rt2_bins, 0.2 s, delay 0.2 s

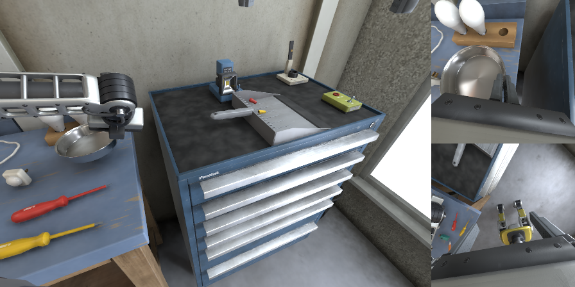R 340 33 1290, 0 0 -100, 0 -100 0, 110. L 415 452 974, 26 58 -77, 66 -69 -30, 5. Camera 119 33 1297, 71 30 -64, 39 -92 0

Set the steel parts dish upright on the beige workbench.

0 128 128 128 128 128 128 0 127 128 118 128 128 128 254
